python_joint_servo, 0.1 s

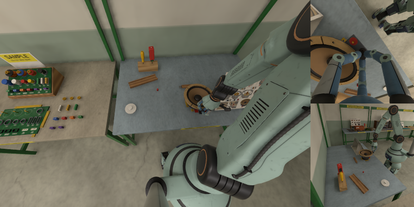R joints 25 18 137 7 22 -139, 291 -137 138, -1 2 -100, -31 95 2, 9, tips 0 -11 145, 11 7 146, -12 7 146. Torso joints 317. Base. Camera 34 203 751, 48 -5 -87, -10 -99 0
arm.servo_j([0.442, 0.310, 2.394, 0.116, 0.385, -2.432])
arm.gripper.move(0.009)
arm.move_thumb(0.000, -0.011, 0.145)
arm.move_index(0.011, 0.007, 0.146)
arm.move_middle(-0.012, 0.007, 0.146)
torso.move(0.317)
base.move(0.000, 0.000, 0.000)

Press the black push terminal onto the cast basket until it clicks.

arm.servo_j([0.441, 0.326, 2.396, 0.122, 0.368, -2.437])
arm.move_thumb(0.000, 0.005, 0.136)
arm.move_index(-0.016, -0.004, 0.127)
arm.move_middle(0.015, -0.004, 0.127)
